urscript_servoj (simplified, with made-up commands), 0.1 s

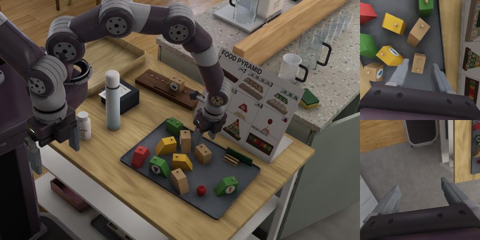R joints -22 -4 20 111 0 53 22, 343 -72 432, 0 0 -100, 0 100 0, 94. L joints 45 59 25 72 -17 30 -44, 334 510 99, -17 4 -98, 26 97 0, 51. Torso joints 771. Base. Camera 1055 -531 1284, -47 59 -66, 74 67 7
right: servoj([-0.3917, -0.0648, 0.3438, 1.9323, -0.0013, 0.9308, 0.3921])
right: rq_move(0)
left: servoj([0.7848, 1.0308, 0.4296, 1.2616, -0.3043, 0.5310, -0.7747])
left: rq_move(115)
set_torso([0.771])
set_base([0.000, 0.000, 0.0000])

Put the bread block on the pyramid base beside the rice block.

right: servoj([-0.3916, -0.0664, 0.3440, 1.9341, -0.0004, 0.9306, 0.3915])
left: servoj([0.7719, 1.0770, 0.4296, 1.2290, -0.2954, 0.5132, -0.7681])
set_base([0.000, 0.000, -0.0003])
